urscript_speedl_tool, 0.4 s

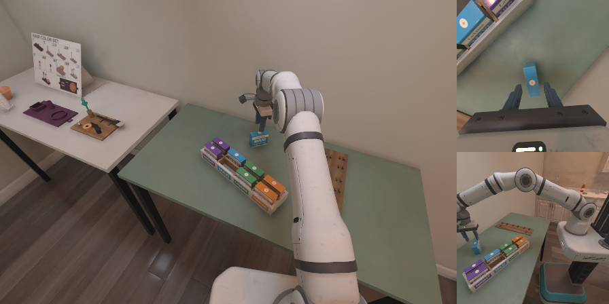R 141 649 755, -1 100 0, -21 0 98, 45. Base. Camera 1588, 0 74 67, 100 0 0

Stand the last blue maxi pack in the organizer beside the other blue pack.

speedl(in_tool([-0.011, 0.003, 0.028, -0.01, 0.00, -0.12]), a=5)
rq_move(150)
set_base([0.000, 0.000, 0.000])
